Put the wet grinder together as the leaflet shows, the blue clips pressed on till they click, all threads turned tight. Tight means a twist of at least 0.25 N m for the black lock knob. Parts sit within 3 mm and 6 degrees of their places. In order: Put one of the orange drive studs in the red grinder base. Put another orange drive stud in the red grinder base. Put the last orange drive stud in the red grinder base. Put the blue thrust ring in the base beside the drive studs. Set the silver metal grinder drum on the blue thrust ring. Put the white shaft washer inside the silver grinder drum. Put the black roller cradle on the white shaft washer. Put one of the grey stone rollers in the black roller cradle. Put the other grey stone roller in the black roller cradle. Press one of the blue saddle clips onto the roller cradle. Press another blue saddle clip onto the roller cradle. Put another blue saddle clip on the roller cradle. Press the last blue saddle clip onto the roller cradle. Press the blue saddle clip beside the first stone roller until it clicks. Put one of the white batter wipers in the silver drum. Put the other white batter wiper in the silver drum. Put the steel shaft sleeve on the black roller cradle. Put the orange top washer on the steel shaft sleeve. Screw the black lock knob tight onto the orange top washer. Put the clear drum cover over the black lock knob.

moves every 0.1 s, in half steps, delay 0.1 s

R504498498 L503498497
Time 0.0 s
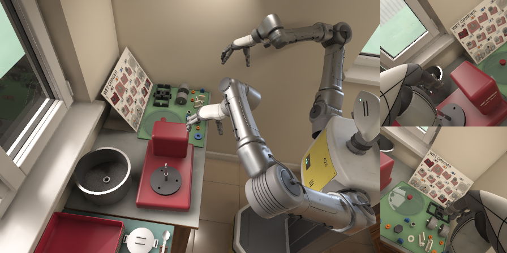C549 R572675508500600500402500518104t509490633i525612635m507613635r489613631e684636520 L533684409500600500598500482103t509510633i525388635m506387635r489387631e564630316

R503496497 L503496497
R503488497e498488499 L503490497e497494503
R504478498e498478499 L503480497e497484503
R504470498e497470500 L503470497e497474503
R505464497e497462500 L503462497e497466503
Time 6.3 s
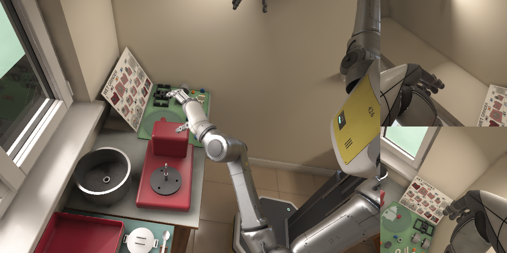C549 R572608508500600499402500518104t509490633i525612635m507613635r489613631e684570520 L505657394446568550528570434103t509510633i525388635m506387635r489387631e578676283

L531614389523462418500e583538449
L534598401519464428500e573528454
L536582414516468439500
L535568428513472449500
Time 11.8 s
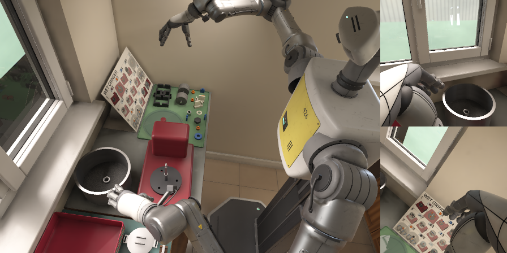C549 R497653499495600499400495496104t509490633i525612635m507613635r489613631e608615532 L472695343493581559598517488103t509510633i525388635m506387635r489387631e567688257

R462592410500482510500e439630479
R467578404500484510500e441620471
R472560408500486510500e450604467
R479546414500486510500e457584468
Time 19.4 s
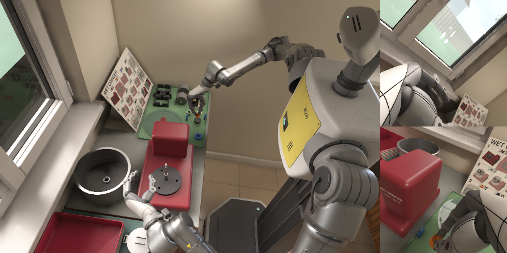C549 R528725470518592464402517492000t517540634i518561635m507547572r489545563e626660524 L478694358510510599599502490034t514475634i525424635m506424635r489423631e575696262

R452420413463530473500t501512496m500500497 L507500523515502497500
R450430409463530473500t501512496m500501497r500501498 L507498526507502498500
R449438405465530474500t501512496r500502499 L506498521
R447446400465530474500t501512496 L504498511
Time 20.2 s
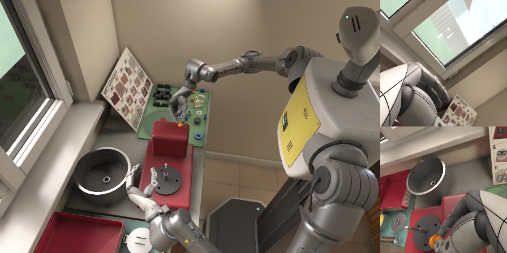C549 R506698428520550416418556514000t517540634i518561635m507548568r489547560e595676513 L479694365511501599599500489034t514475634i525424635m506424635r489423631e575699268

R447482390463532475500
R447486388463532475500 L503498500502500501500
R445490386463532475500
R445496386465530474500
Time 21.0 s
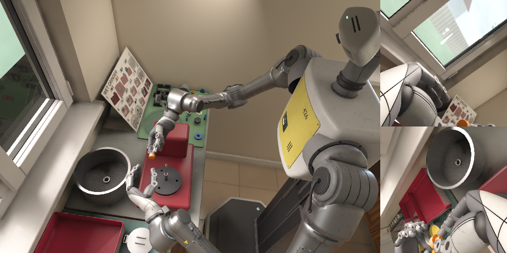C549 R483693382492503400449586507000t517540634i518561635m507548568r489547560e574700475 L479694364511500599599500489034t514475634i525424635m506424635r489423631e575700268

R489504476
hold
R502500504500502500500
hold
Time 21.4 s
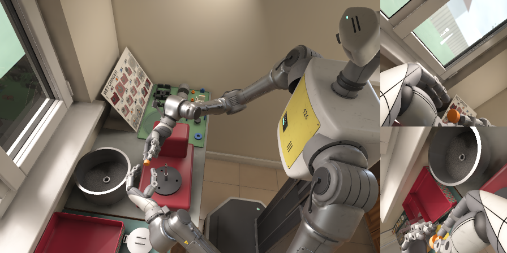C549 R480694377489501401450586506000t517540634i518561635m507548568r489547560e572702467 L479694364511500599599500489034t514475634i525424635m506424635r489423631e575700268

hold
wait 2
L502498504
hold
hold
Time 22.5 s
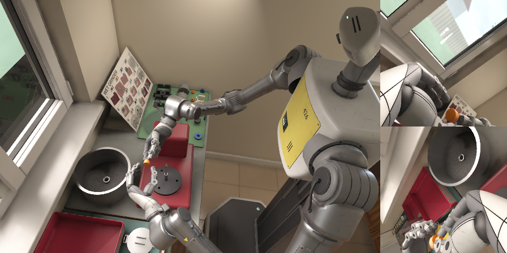C549 R480694377489500401450587506000t517540634i518561635m507548568r489547560e572702467 L478694367512501599599500488034t514475634i525424635m506424635r489423631e574700269

L506498515
hold
hold
L502498501
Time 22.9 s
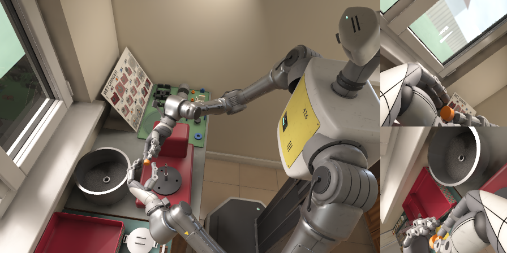C549 R480694377489500401450587506000t517540634i518561635m507548568r489547560e572702467 L479694370512501599599500488034t514475634i525424635m506424635r489423631e573700271

Lt500499500i500502500m500501500r500502500
L502498501t501495500i500505500m500505500r500505500
Lt501492500i500508500m500508500r500508500
Lt502490500i500510500m500510500r500510500
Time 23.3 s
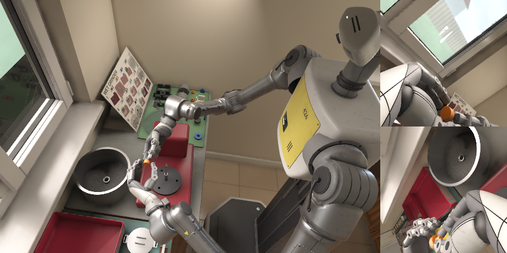C549 R480694377489500401450587506000t517540634i518561635m507548568r489547560e572702467 L478694370512501599599500488028t515472634i525428636m506427635r489427631e573700271

Lt501491500i500505500m500505500r500505500
Lt500503500i500505500m500505500r500505500
Lt500499499i500503499m500500499r500506500
Lt501492497i499506498m500501499
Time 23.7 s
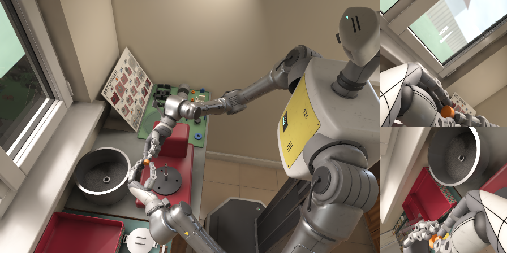C549 R480694377489500401450587506000t517540634i518561635m507548568r489547560e572702467 L479694370512501599599500488017t515468634i525434636m506435635r489435631e573700271

Lt502485496i499506498m500502499
Lt501485496i499507498
Lt501487496i499508497
Lt501487496m500503499
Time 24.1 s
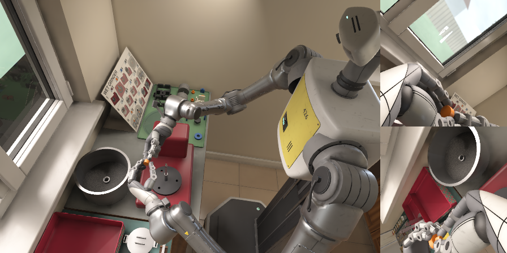C549 R480694377488500401450587506000t517540634i518561635m507548568r489547560e572702467 L479694370512501599599500488014t516465634i525435636m506435635r489440631e573700271

Lt501487497
Lt501488497
Lt501487497
Rt502509498i501491497 Lt501487496
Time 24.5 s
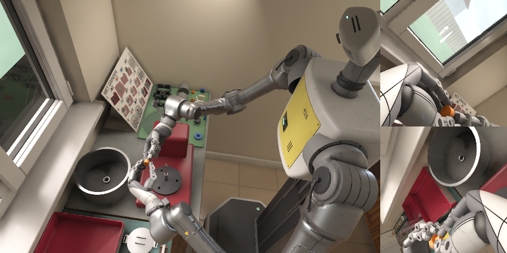C549 R480694377489500401450587506000t517540634i518561635m507548568r489547560e572702467 L479694370512501599599500488014t516465634i525435635m506435635r489440631e573700271

Rt500503499i500497499 Lt501486496i498509497
R503498503t500499500i500501500 Lt501486496
R504498511 Lt501487496
R505498522t500499500i500501500 L503498500t501487496
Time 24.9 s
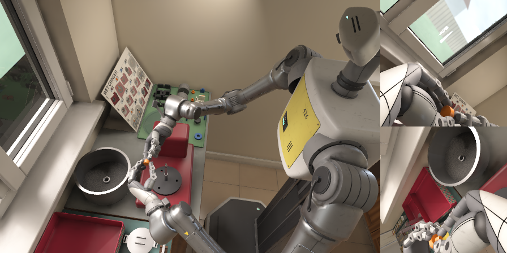C549 R480694377489500401450587506001t517539634i518563636m507548568r489547560e572702467 L479694370512501599599500488014t516465634i525435635m506435635r489440631e573700271

R509494549 L501498493t501487496
R513490573503500500500t499497500i499503500m500500502r500499502 L501498483t501487496
R522492597510502498500t499493500i499507500m500499505r500497506 L500504474492498501500t501487496
R530498612518502494500i499506500m500497506r500497507 L503510471485498503500t501487496
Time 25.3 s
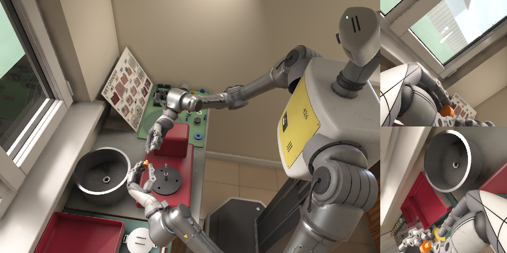C549 R482693388488502401451587508003t516537634i518564636m507548569r489546561e575701474 L478694367512502599599500488014t516465634i525435635m506435635r489440631e573700270

R536508621526504493500i499504500m500499507r500498507 L506518479478500502500t501487496
R536516621532504492500r500499505 L510526490472500503500t501487496
R538526618534504489500m500501505 L512530502466500504500t501487496m500504498
R538530618534506489500m500500502r500500502 L514532508465500502500t500487496
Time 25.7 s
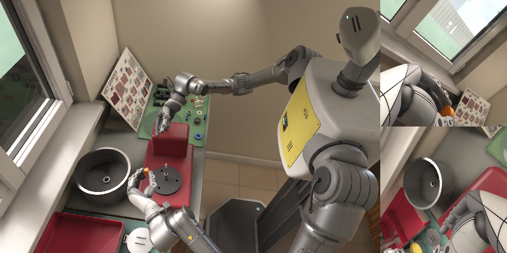C549 R488696414485522404456586526010t515532634i517570636m507547577r489543570e582694491 L479700364511519597599500489014t516465634i525435635m506435635r489440631e574697265

R537532617534506489500m500500502 L513530513463498504500t500487496
R535534616534506489500m500500502 L511532514463498504500t500487496m500503499
R538536613536504490500 L513530516463498504500t500487496
R538540613536504490500 L510530516463498504500t500487496
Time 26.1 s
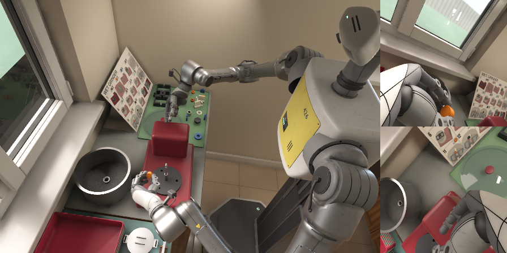C549 R496705438484546413464580548010t515532634i517570636m507547580r489543571e591685505 L481708366510545589599499490014t516465634i525435635m506435634r489440631e575700269

R536540611534506489500 L512530517463500504500t500487496
R535542610534506489500 L512532517462500503500t500487496
R536542609536506490500 L512532517462498503500t500487496
R537544607536506490500 L512532517463498504500t500487496
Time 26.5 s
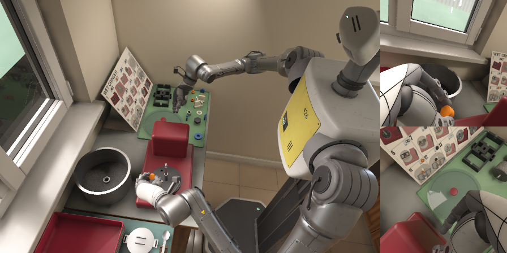C549 R503714462485567427471568568010t515532634i517570636m507547580r489543571e600677514 L483716369508567574600498491014t516465634i525435635m506435634r489440631e573703275

R537546607534506489500 L512530520463500504500t500487496
R535546606534506489500 L512532520463500504500t500487496
R535548606536506490500e520474516 L512534520463500504500t500487496
R534548604536506490500e517478514 L511534519463500504500t500487496
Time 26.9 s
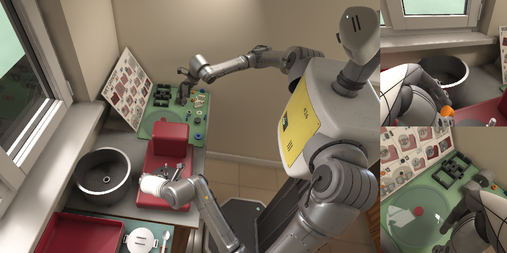C549 R510725486488583446479551583010t515532634i517570636m507547580r489543571e607670519 L485723372505584554600499492014t516465634i525435635m506435634r489440631e570705282

R535550603536506490500e517488508 L511534519465498502500t500487496
R536552601536508490500e513496503 L511534519465498502500t500487496
R535554600536508490500e508502499 L512536517462500503500t500487496
R535556600536506490500e505508497 L509534518463500504500t500487496m500504498
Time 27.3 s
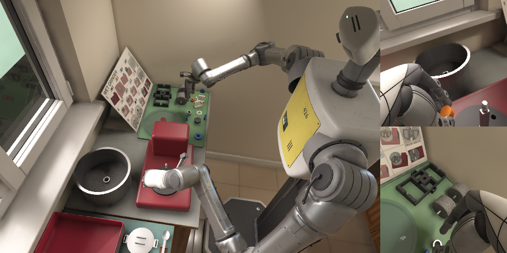C549 R518736509492595469486530594010t515532634i517570636m507547580r489543571e611667521 L487731376503595530600499493014t516465634i525435635m506435634r489440631e565707290

R533560599536506490500e501514493 L509534515466500504500t500487496
R533564596535506492500e496520489 L507534513469500503500t500487496
R529564585528504494500e496522486 L505536509473500501500t500487496
R525562571521504496500e494526485 L505538507482498501500t500487496
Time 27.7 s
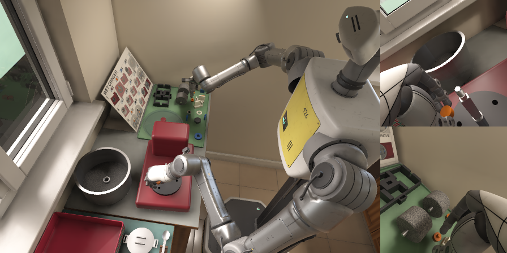C549 R525750531498600492491507599010t515532634i517570636m507547580r489543571e612668521 L488739378501600506600500494014t516465634i525435635m506436634r489440631e561707299

R516556544513502497500 L503534503489500501500t500487496i499509498
R507546516 L503528500497500500500t500487496
R502526501504500501500 L503514497t500487496i499509497
Lt499492498i499506498m500502499
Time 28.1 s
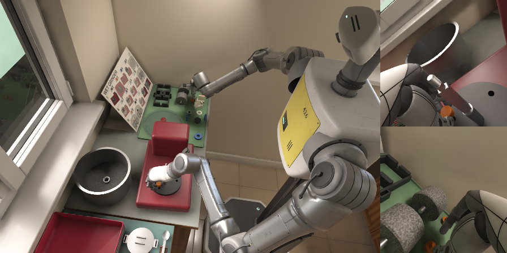C549 R527761540500600499492501600010t515532634i517570636m507547580r489543571e611673518 L489746379501600499600499494014t516465634i525435636m507436634r489440631e560707303

Lt499492498
Lt499492498
Lt499491497
Lt499491497
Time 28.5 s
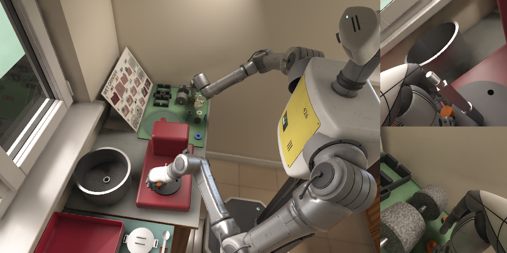C549 R527761540500600501492499600010t515532634i517570636m507547580r489543571e611674517 L489746379500600500600499494014t516466634i525435636m507435634r489440631e561708302

R501498496 L501498496t499491497
R499498494 L499498494t499491498
Lt499491498
Lt499491498
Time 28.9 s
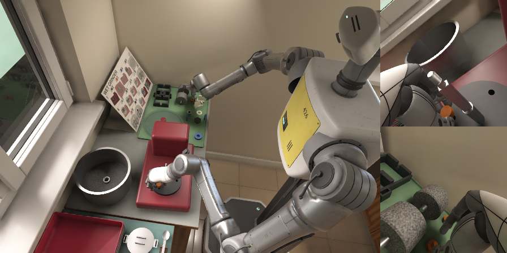C549 R527761540500600501492499600010t515532634i517570636m507547580r489543571e611675517 L488746378501600500600499494014t516466634i525435636m507435634r489440631e561708302

Lt499491497
Lt499491497
R503500497 L503500497502500501500t499491497
R503504497 L504504495503500503500t499491498
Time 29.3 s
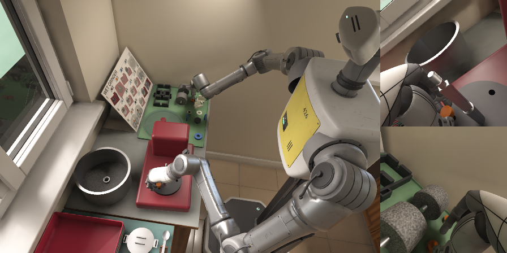C549 R527762540500600501492499600010t515532634i517570636m507547580r489543571e611675517 L488746378500600500600500494014t516466634i525435636m507435634r489440631e560707302

R505508497 L505506494505500504500t499491498
R504508498 L505506497505500504500t499491498
R504508498 L504506498t499491497e499498494
R501508498 L501506498t499491497
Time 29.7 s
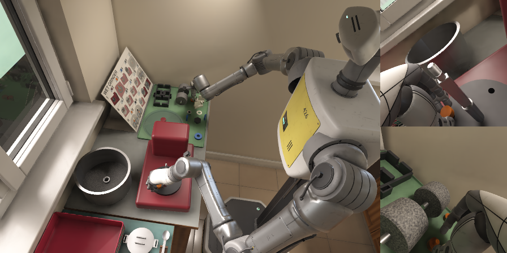C549 R528764540500600501492499600010t515532634i517570636m507547580r489543571e611676516 L489748378498600502600502494014t516466634i525435636m507435634r489440631e563708301

R501510498 L500506497t499491498
R500510497 L501508498t499491498
R503506497 L501506498t499491498
R503502497 Lt499491497
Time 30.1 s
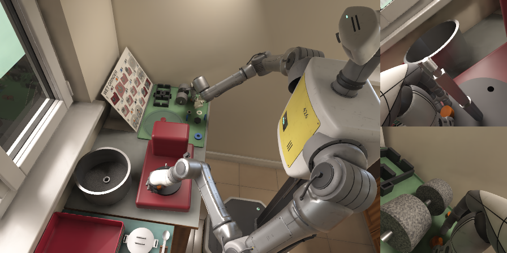C549 R527766540500600501492499600010t515532634i517570636m507547580r489543571e610677515 L489750378498600502600502494014t516466634i525435636m507435634r489440631e562708300

Lt499491497
Lt499491497
Lt499491498
Rt500503500i500497500 Lt499495499i500504499m500502500
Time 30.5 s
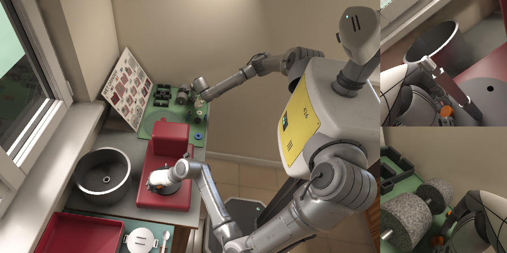C549 R528767539500600501492499600010t515532634i517570636m507547580r489543571e610678515 L489750378498600502600502494014t516466634i525435636m507435634r489440631e562708300

Rt501505500i500495500 Lt500499500i500501500m500501500
Ri501494500 Lt500500499i500499500m500499500r500499500
Rt501504500i501494500 Lt500501500
Rt501504500i501494500 Li500499500m500498500r500498500
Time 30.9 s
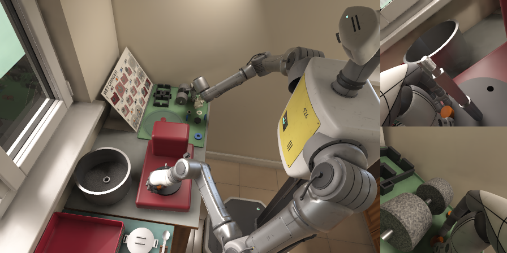C549 R527767539500600501492499600003t516536634i517564636m507547580r489543571e610677515 L489750378498600502600502494017t516467634i525433636m507435635r489439631e562708300

Ri500494500 Lt500501500i500499500r500498500
Rt500500499i500498500 L501496498t499503500i500496500m500496500r500496500
Rt500505498i500494497m500500499r500500499 L503484497t499507500i500491500m500492500r500491500
R501488498t501510497i502491496m500500497r500500497 L503470497503500500500m500492500r500491500
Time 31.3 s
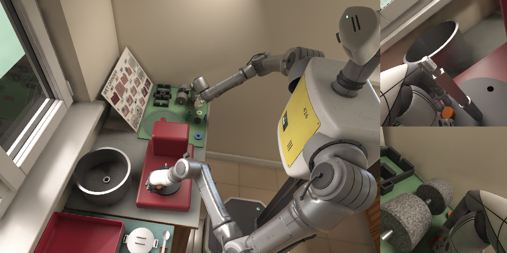C549 R527766539500600501492499600000t516537634i517561636m507547580r489543571e610677515 L489749378498600502600502494022t515469634i525431636m507431635r489435631e562708300

R503464497497500500500t501512497i502489496m500500496 L501458498506500499500r500490500
R498440486494500501500t501512496r500500497e504468521 L498450499510498498500m500497501r500493500
R487424462487502500500t501512496i502488496m500500497r500500497e498462524 L495450496521498494500i500499499
R475416439479502501500t501512496m500500497r500500497 L494452495529498493500
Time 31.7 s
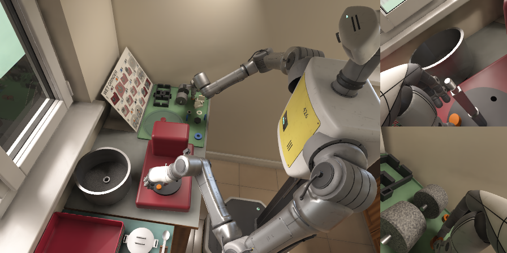C549 R527758538500600498492502600000t517539634i518560636m507547576r489543568e612674517 L489740378500600508600501495034t514475634i525424636m507424635r489424631e562707299

R467414420469504500500t501511496m500500497r500500497 L491456495535496492500
R466416408460504499500t501511496m500500497r500501497 L491456498536496490500
R463422403457502499500t501511496m500500497r500501497 L490458500536496490500e505496481
R460426400456502500500t501511497m500500497r500501497 L489458501538496492500
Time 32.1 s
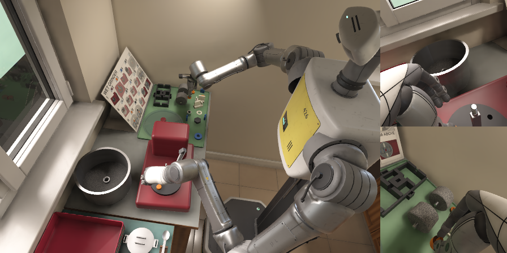C549 R520741520499597475495525597000t517539633i518560636m507547572r489544564e610668521 L487731379506594532600495497035t514475634i525423635m507423636r489423631e563707296

R459432398456504500500t501511497m500500497e460496499 L487460500538496492500
R460434396457504499500t501511496m500501497r500501498 L489460501538498492500
R459438395457504499500t501512496r500502499 L487460503538498492500
R457440394456502500500t501512496m500501499 L488462506536496490500
